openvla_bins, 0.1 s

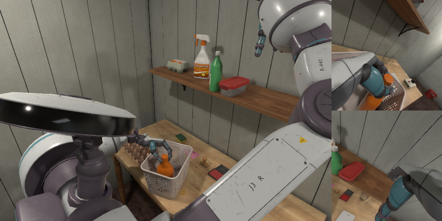R 380 -226 761, 3 89 45, 79 -29 54, 119, tips 21 -14 152, 30 130 154, 6 130 155. L -6 272 1179, 43 74 -51, -88 23 -41, 33, tips 23 -30 154, 29 -83 154, 6 -83 154. Camera 1781, -3 -89 -45

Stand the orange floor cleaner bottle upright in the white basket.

128 128 128 128 128 128 255 128 128 128 128 128 128 128 128 128 128 128 128 128 128 128 72 128 128 128 128 128 128 128 128 128
